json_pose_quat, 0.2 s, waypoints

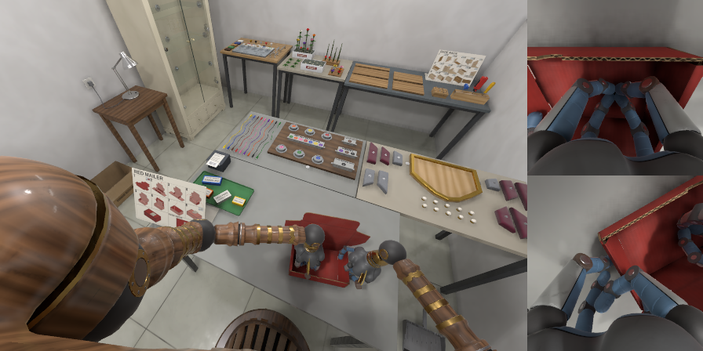R 490 -232 47, -3 23 -97, 88 46 8, 55, tips 0 -17 179, -26 0 113, 11 58 179, -27 0 179. L 474 -50 17, 1 -7 -100, -81 59 -4, 7, tips 0 13 174, 13 0 175, 0 -14 175, -12 0 175. Base. Camera 104 27 1030, 60 23 -76, 36 -93 0
{"right": {"position": [0.490, -0.232, 0.047], "rotation": [0.070, -0.512, -0.852, -0.090], "gripper": 0.055, "thumb": [0.000, -0.017, 0.179], "index": [-0.026, 0.000, 0.113], "middle": [0.011, 0.058, 0.179], "ring": [-0.027, 0.000, 0.179]}, "left": {"position": [0.474, -0.050, 0.017], "rotation": [0.012, 0.451, -0.892, 0.031], "gripper": 0.007, "thumb": [0.000, 0.013, 0.174], "index": [0.013, 0.000, 0.175], "middle": [0.000, -0.014, 0.175], "ring": [-0.012, 0.000, 0.175]}, "base": [0.000, 0.000, 0.000]}

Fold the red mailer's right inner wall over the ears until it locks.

{"right": {"position": [0.490, -0.234, 0.038], "rotation": [0.054, -0.521, -0.849, -0.062], "gripper": 0.054, "middle": [-0.001, 0.055, 0.180], "ring": [-0.028, 0.000, 0.179]}, "left": {"position": [0.475, -0.049, 0.010], "rotation": [0.011, 0.451, -0.892, 0.033], "gripper": 0.009, "thumb": [0.000, 0.015, 0.176], "index": [0.012, 0.000, 0.176], "middle": [0.000, -0.013, 0.175], "ring": [-0.014, 0.000, 0.176]}}
